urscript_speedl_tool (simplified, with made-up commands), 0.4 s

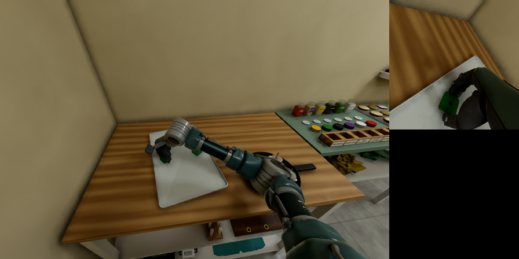R -133 494 441, 1 100 -1, -67 1 74, 36, tips 15 21 124, 23 72 125, 6 72 125, -10 40 66, -21 39 59. Base. Head -14 37. Camera 1373, 0 61 79, 100 0 0

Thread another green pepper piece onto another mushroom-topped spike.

speedl(in_tool([0.002, -0.001, -0.009, 0.00, 0.00, 0.00]), a=5)
rq_move(203)
set_thumb([0.000, 0.007, 0.000])
set_index([0.000, -0.006, 0.002])
set_middle([0.000, -0.007, 0.000])
set_ring([0.000, -0.002, -0.011])
set_little([0.002, -0.002, -0.008])
set_base([0.000, 0.000, 0.000])
set_head([0.00, 0.00])
